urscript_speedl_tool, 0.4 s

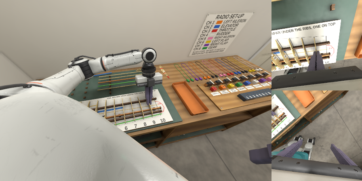R 314 234 -18, 0 100 0, 83 0 -56, 128. L 76 441 297, 8 94 -34, 98 -1 21, 3. Base. Head 34 49. Camera 503, 0 75 66, 100 0 0

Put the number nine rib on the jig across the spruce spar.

speedl(in_tool([0.000, 0.000, 0.000, 0.00, 0.00, 0.00]), a=5) # right
rq_move(0) # right
speedl(in_tool([0.003, 0.000, 0.008, 0.00, 0.00, 0.00]), a=5) # left
rq_move(255) # left
set_base([0.000, 0.000, 0.000])
set_head([0.00, 0.00])
